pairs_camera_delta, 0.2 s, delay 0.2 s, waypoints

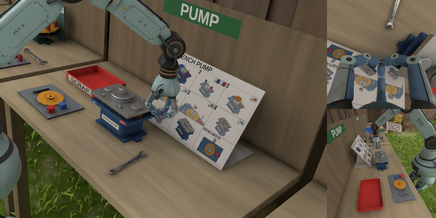R -3 21 1270, -12 87 48, -62 -44 65, 8, tips 0 -14 131, 10 6 130, -10 5 131. Base. Camera 758, 12 -87 -48

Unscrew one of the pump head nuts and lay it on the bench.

position x=+8 y=+91 z=+23 rotation rx=-3.7 ry=+25.2 rz=+13.1 grip=-8 thumb thumb_x=+0 thumb_y=+6 thumb_z=-4 index index_x=-7 index_y=-5 index_z=-6 middle middle_x=+9 middle_y=-4 middle_z=-6 | base forward=-1 left=+0 turn_left=+0.0
